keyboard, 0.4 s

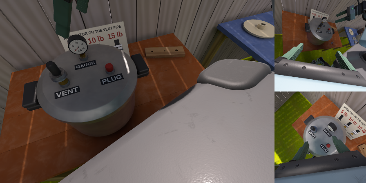R -124 134 259, -48 88 7, 15 0 99, 80. L -280 63 -93, 24 65 73, 95 -31 -3, 110. Base. Head -36 57. Camera 540, 0 84 54, 100 0 0

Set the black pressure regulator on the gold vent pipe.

R> d4 f1 w1
